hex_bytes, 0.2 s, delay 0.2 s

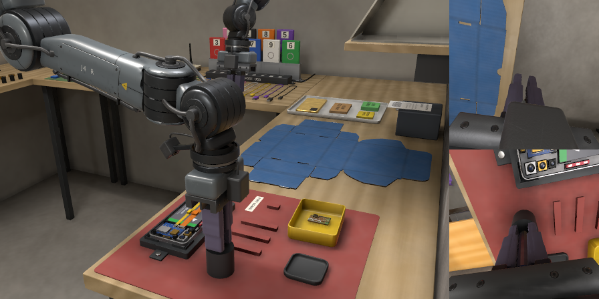R -18 368 553, 1 100 0, 44 0 90, 15. L 20 299 1120, -8 99 -15, -90 0 44, 10. Base. Camera 426, -1 37 93, 100 2 0

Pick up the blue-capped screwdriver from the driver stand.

7FF801742800800800DA3800800800800800800E4F800800800
